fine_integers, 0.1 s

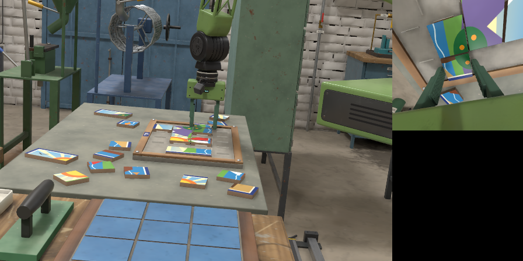R 799 -38 8, 0 0 -100, 65 76 0, 59. Base. Camera -442 1034 391, 74 -63 -24, -63 -77 8
79943,-3762,778,10927,29446,-34,5906,0,0,0

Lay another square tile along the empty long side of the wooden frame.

79943,-3762,978,10927,29446,-36,6893,7,6,1
